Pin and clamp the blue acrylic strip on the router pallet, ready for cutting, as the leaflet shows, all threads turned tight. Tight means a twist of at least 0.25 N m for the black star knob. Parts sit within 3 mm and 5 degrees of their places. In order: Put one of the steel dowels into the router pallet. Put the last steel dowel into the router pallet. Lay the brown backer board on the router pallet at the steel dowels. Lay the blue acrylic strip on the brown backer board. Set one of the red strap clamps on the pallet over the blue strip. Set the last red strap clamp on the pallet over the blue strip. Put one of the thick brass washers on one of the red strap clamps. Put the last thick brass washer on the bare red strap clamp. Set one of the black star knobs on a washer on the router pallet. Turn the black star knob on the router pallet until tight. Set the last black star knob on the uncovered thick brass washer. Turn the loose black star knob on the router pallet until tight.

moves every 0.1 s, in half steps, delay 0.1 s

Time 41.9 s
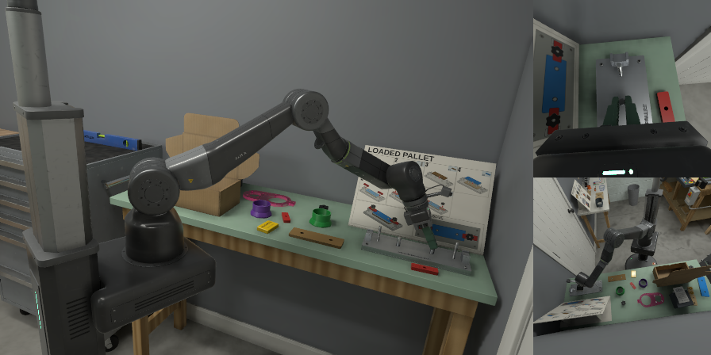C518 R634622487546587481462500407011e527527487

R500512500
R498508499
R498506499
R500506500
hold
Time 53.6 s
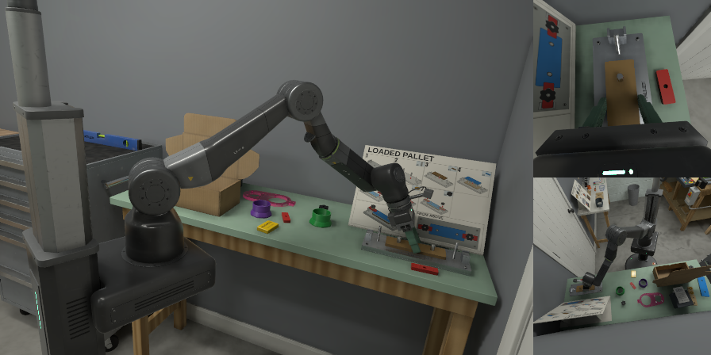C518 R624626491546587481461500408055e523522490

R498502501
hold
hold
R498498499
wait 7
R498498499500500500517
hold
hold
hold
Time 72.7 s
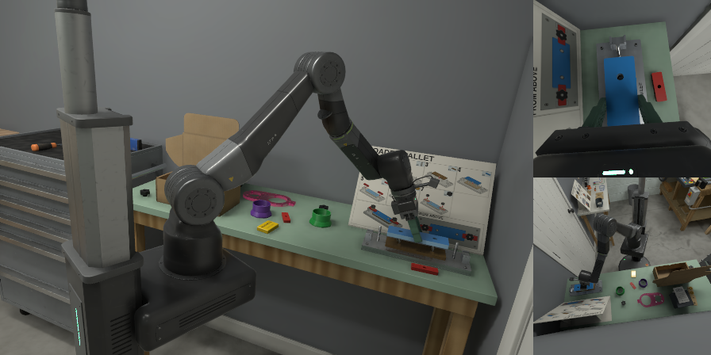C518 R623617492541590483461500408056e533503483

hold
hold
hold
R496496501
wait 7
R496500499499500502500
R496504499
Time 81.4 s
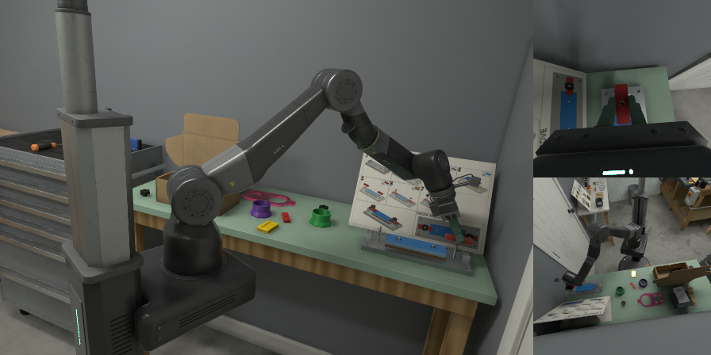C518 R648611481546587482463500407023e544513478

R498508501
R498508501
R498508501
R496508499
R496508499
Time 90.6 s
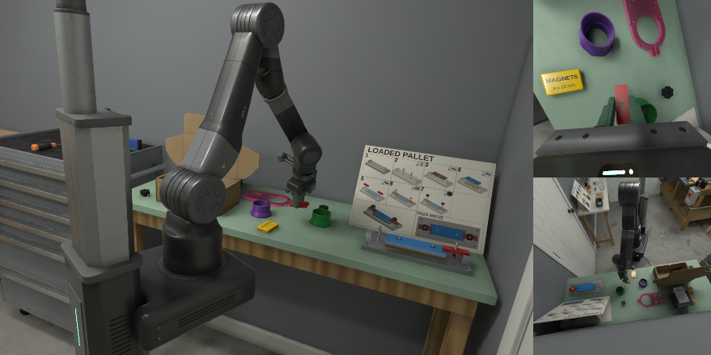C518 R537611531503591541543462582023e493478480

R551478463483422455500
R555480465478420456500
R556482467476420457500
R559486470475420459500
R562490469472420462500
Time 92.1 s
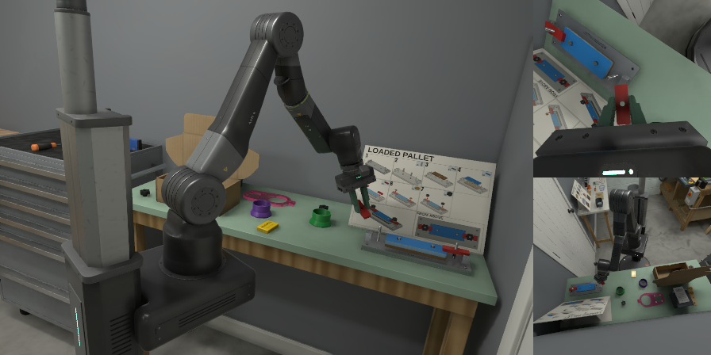C518 R586605507537593495416532457023e507485482

R553510477447426494500
R548512479449428497500
R536514484456438501500
R522512488466454502500
R511514493481474500500
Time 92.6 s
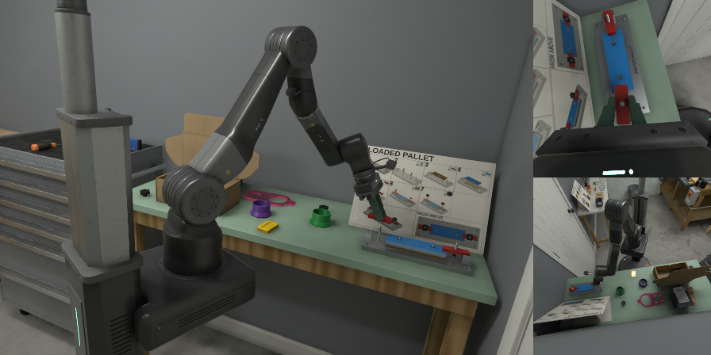C518 R598608502545587481458502409023e515491486

R501516496
R498510499
hold
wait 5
R498500499
R499504498500498500500
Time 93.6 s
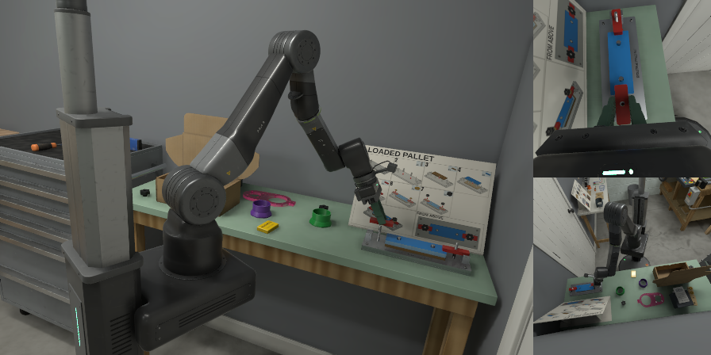C518 R598611502546587481462500408023e517492486

R497506497
R496508499500498500500
R498510499
R498510499
R498510499
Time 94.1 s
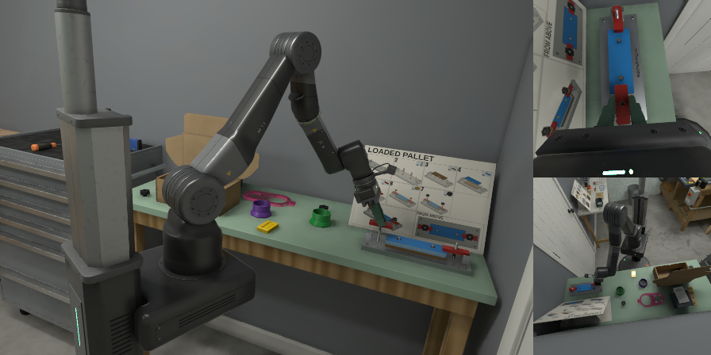C518 R598613502546587482463500407023e518493487

R498510499
R498508499
R498508499
R498508499
R499510498
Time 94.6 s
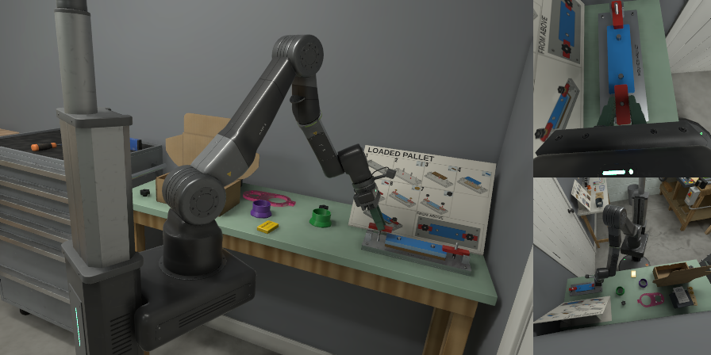C518 R598616502546587482463500407023e520495488

R499510498
R498510499
R498508499
R498508499
R498508499
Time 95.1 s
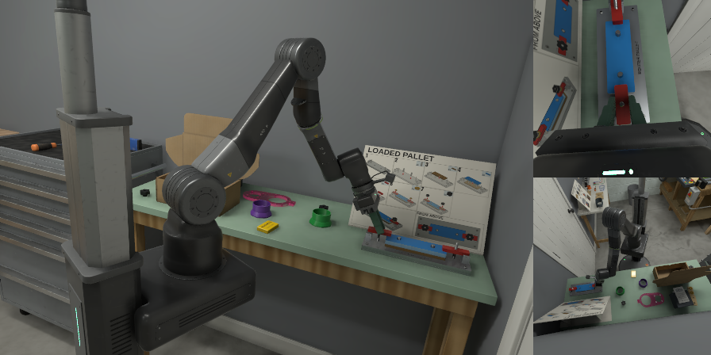C518 R598619502546587481463500407023e521496488

R498510499
R498512499
hold
hold
R498498499500500500500
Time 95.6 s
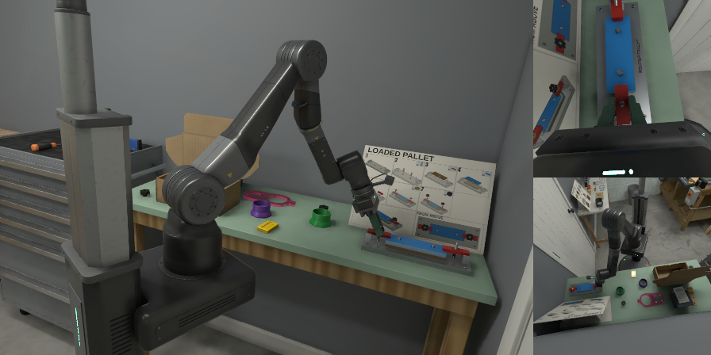C518 R598621502547586482463500407023e522497489

hold
hold
hold
R499498498500500500517
hold
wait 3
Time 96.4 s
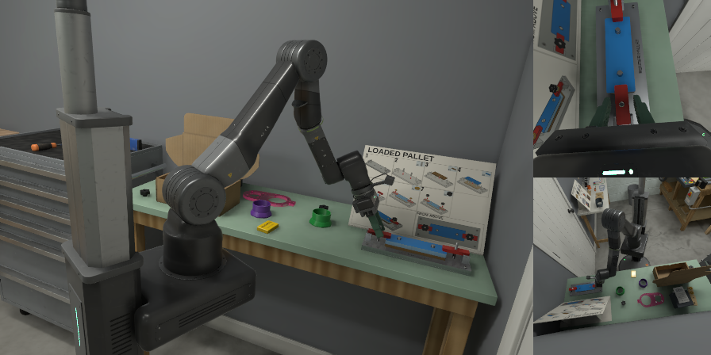C518 R598621502547587481463500407040e522497489

hold
R498472499
R492446500500502500500
R462434501502510499500
R430438502504520499500
R410444501506524500500
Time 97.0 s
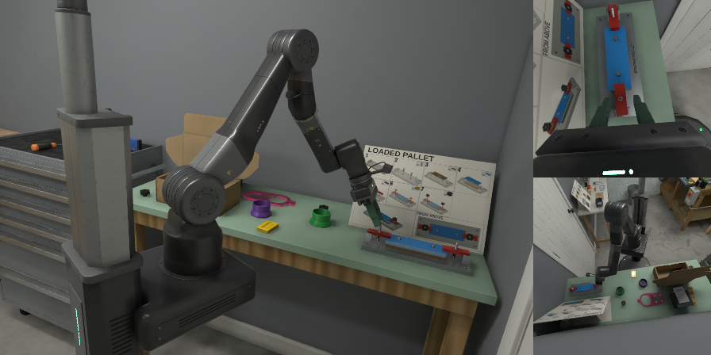C518 R591608502546587480456502410040e512489486

R403450502506524502500
R410458501504522501500
R427468500504516501500
R458482500502510501500
hold
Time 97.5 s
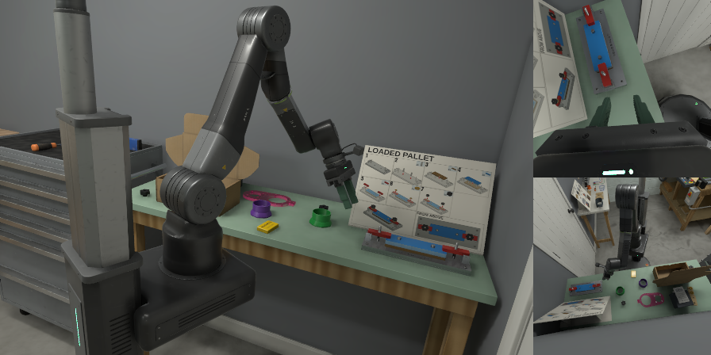C518 R571599503542588477443506418040e497481482

hold
hold
hold
B498505500
B494514500
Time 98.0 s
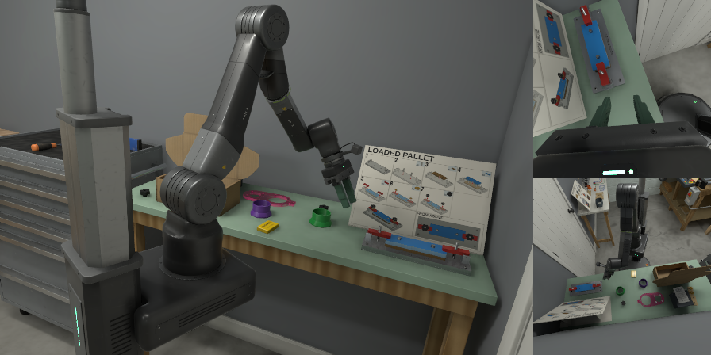C518 R571599503541588476442505419040e496480482

B489525500
B484534500
B480542500
B477549500
B475555500
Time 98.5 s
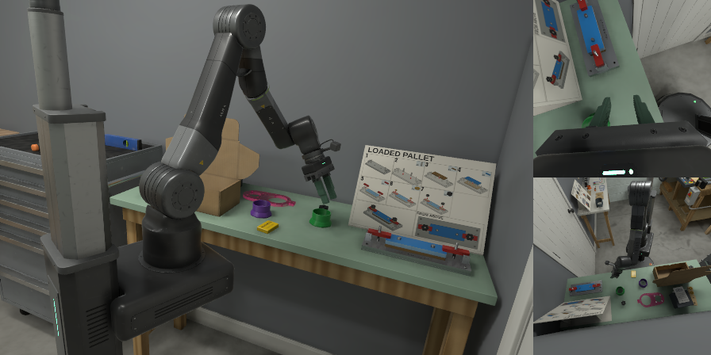C518 R554599510541588476442505419040e481480488

B474559500
B473561500
B472562499
B473560499
B474557500
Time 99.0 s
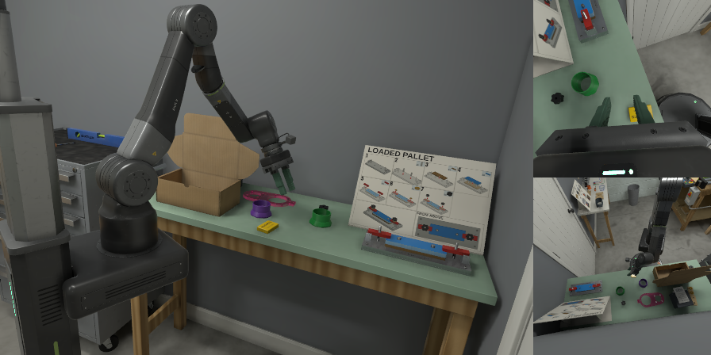C518 R521599523541588476441505419040e450480501

B476552500
B479546500
B483538500
B487530500
B491520500
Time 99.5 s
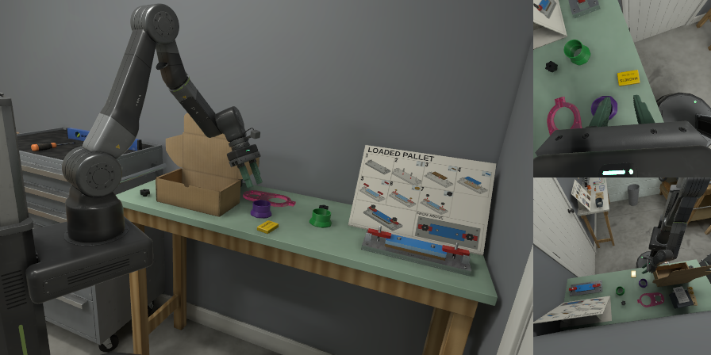C518 R496598534542588476442505419040e423480512

B496510500
R501500496
hold
hold
hold
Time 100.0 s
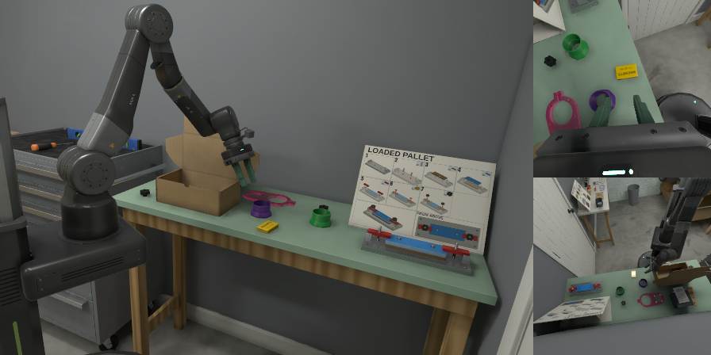C518 R492599535541588476441505419040e417480515

R511468518515518498500
R524436537530538499500
R531416549539550502500
R532410558544554505500
R532408566546552512500
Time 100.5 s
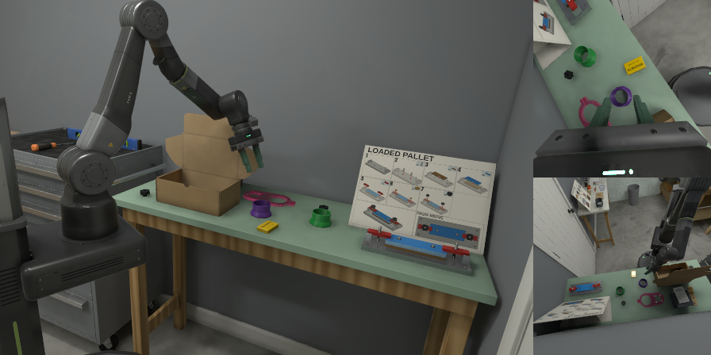C518 R499583546534593487418523447040e415478510

R528410571545548516500
R521416582540544519500
R514424590535538521500
R499440600525528522500
R480460605512520521500
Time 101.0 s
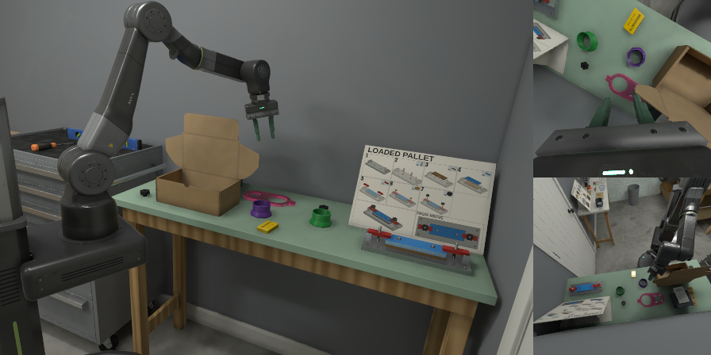C518 R504563566519598509403520487040e418479512

R454484601499508516500
R434504591488498513500
R418520575479490508500
R412534563474486504500
R408542553472482502500
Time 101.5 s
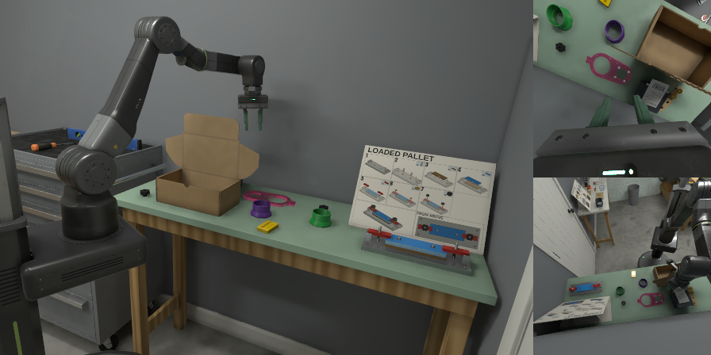C518 R486564592506600497401506486040e418487529

R408548547473480500500
R406552540471478499500
R406554534471478497500
R408556532473482498500
R410558529478486497500
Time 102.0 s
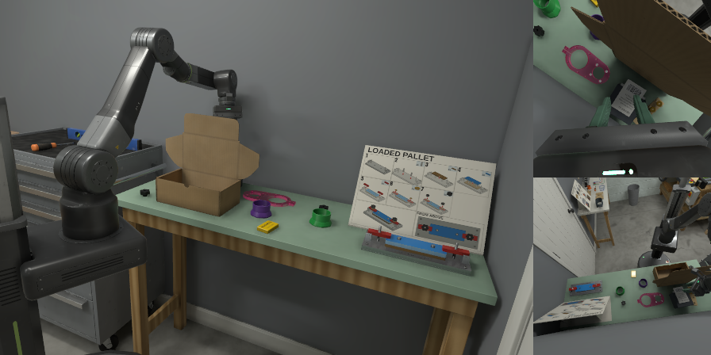C518 R464577603510596475405502468040e411492542

R410564527480492498500
R410566520482500497500
R414574515486512498500
R418580508490522499500
R426588502490534499500
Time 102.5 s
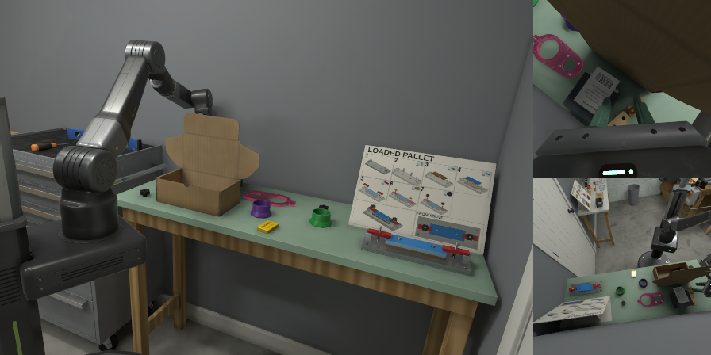C518 R440595609512590459405498469040e401501555

R436590497490542497500
R454582492493542496500
R472566489495536496500
R486544491496522499500
R495526494
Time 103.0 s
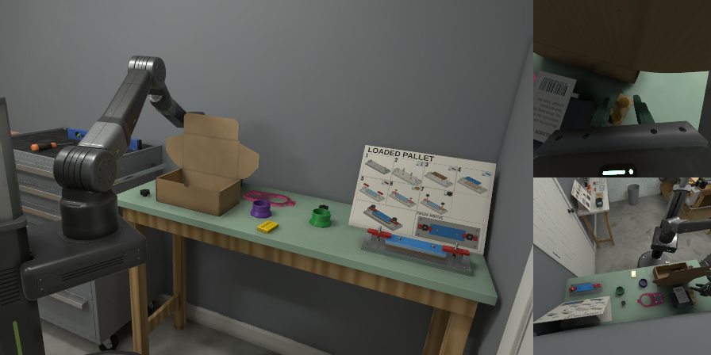C518 R427617609499587450400500503040e399513566

R501510498
hold
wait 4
R501498496
hold
hold
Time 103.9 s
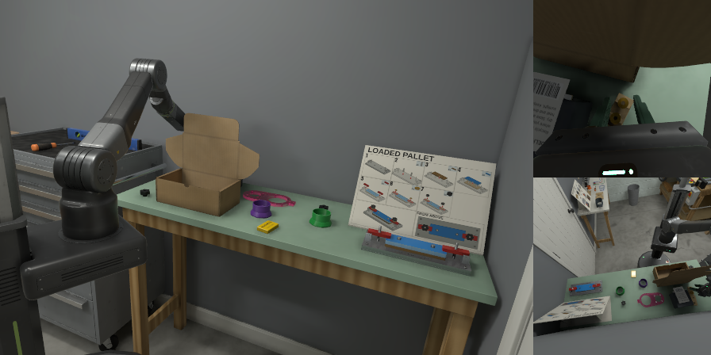C518 R427619608498587450400500504040e399515567

R499498496
hold
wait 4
R500520494
R499540491500498500500
R498540493
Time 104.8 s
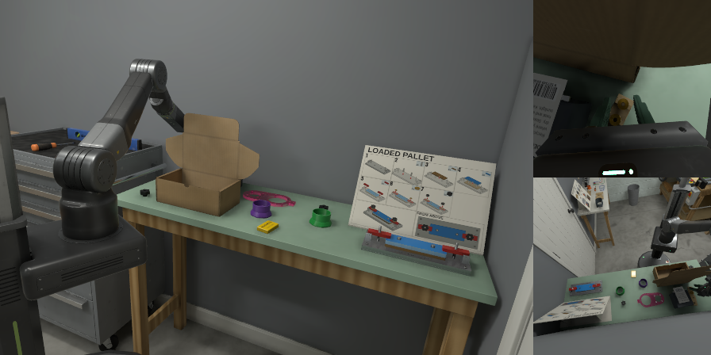C518 R427622608498586450400500504040e399516568

R499524498
R501510498
R501502498
hold
R499498498502500501481
hold
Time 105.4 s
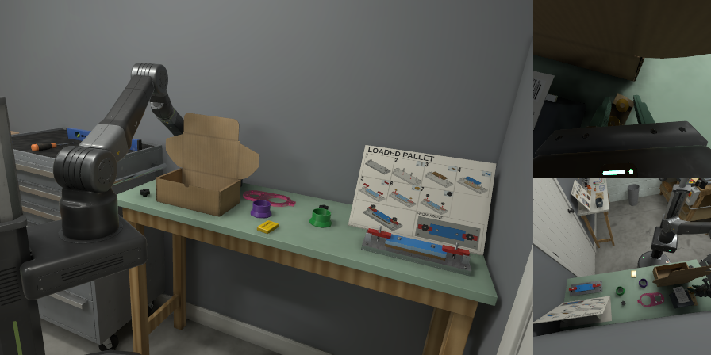C518 R427627607498586450400500503040e399519570

R501498496500500500500
hold
R501498498
R499498498500500500497
hold
R501498498500500500496
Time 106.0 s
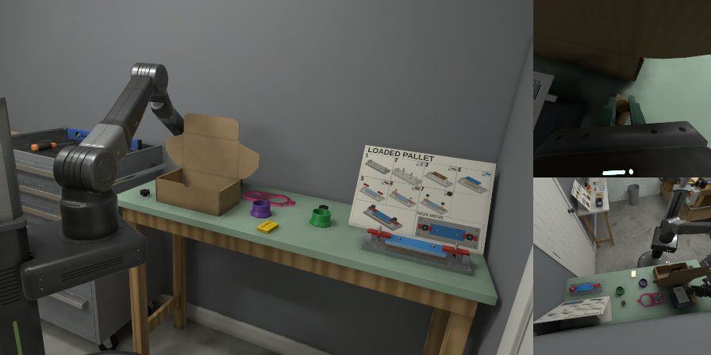C518 R427627607498586450400500503022e399519570

R501498498500500500508
hold
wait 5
R506462500502486501500
R513424504504470501500
R529398507507448504500
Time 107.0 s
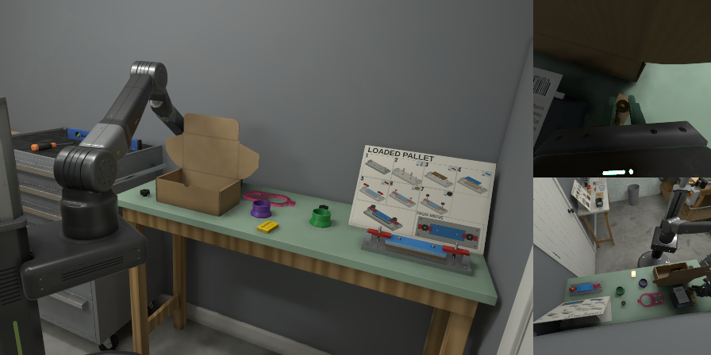C518 R428619608503587451400499493022e398514567

R548392508506430506500
R564394503506434508500
R575402496505446510500
R589418483504462514500
R598434474505474516500
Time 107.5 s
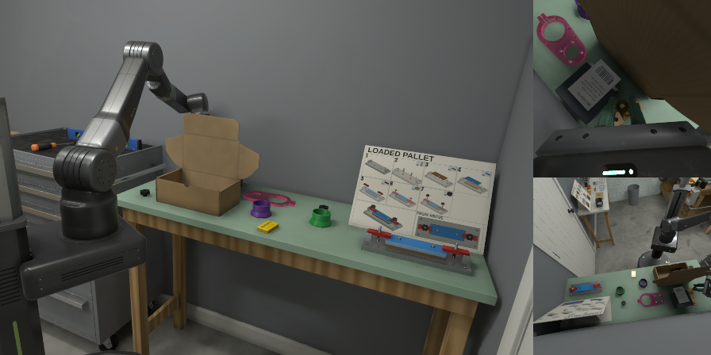C518 R443595609518591462416494446022e399502556

R605454465505482518500
R607468460504484516500
R610480454504488514500
R611486451505490512500
R611492446505490512500
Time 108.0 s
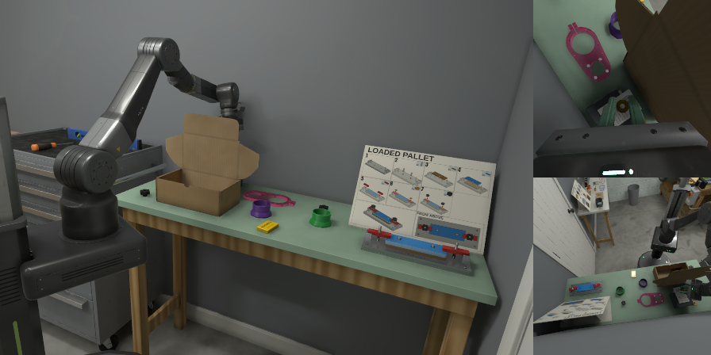C518 R475585598508594468428484432022e417499547

R609498446505490510500
R607502443508492507500
R606504441509492505500
R604504436509492505500
R601508431508492502500
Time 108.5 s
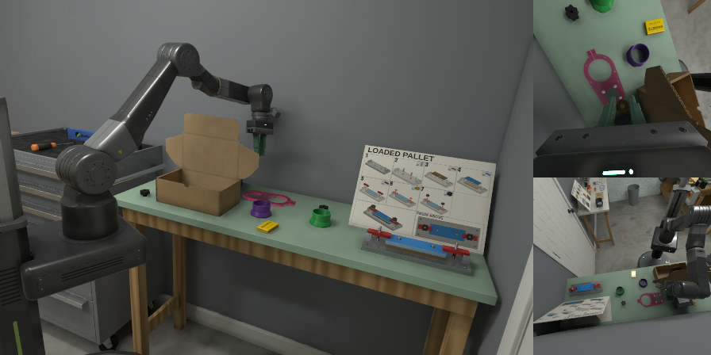C518 R504586582503597475435483426022e434503540

R600510428508490500500
R598512428509490499500
R596514425507490496500
R595516423504488493500
R593516422505488491500
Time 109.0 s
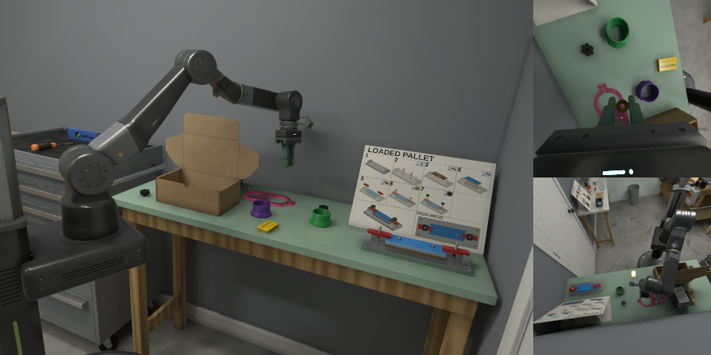C518 R528590564506598482442489420022e446506533

R592520419505488491500
R592520419504486489500
R592520419504486489500
R592520419502486486500
R592520418502486486500
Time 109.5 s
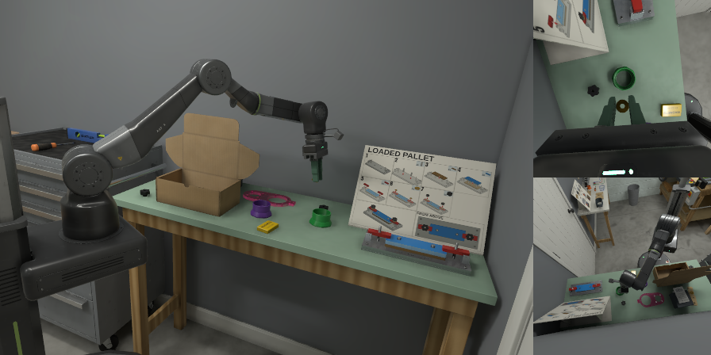C518 R554595543516598487452496413022e459512523

R590522417501484484500
R590522417499482483500
R588522418498482480500
R588524418498480480500
R588524418496478478500
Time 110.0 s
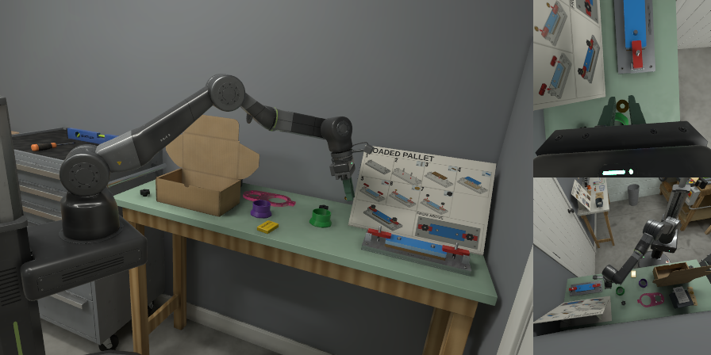C518 R579602520532594490466502406022e471522512

R587524422494476477500
R575524433492476479500
R558524449493478483500
R532520472495486490500
R509518492
